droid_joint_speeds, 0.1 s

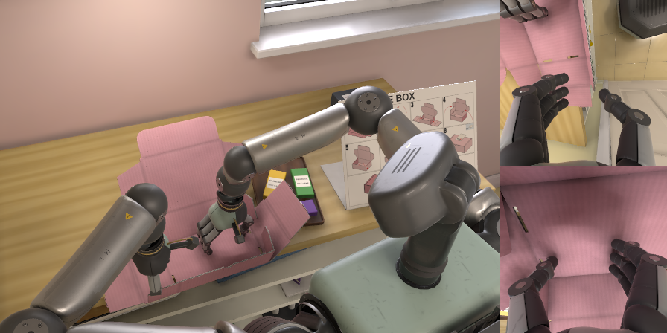R joints 112 -5 -117 85 -63 15 97, 542 81 882, 15 1 -99, 10 99 3, 82, tips 0 -51 145, 23 49 145, 0 49 147, -23 49 147. L joints 133 68 -119 131 -77 10 132, 450 297 975, 23 -10 -97, -91 33 -25, 47, tips 0 33 145, 23 -31 146, 0 -31 146, -23 -32 146. Torso joints 660. Base. Camera -246 496 1920, 64 -39 -67, -49 -87 3

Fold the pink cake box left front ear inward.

[-0.03, 0.01, -0.01, 0.04, 0.01, -0.04, 0.02, 0.34, 0.000, 0.000, 0.000, 0.000, 0.000, 0.000, 0.000, 0.000, 0.000, 0.000, 0.000, 0.000, -0.09, 0.25, -0.02, 0.23, 0.12, -0.34, 0.08, 0.63, 0.000, 0.000, 0.000, 0.000, 0.000, 0.000, 0.000, 0.000, 0.000, 0.000, 0.000, 0.000, -0.001, 0.000, 0.000, 0.00]
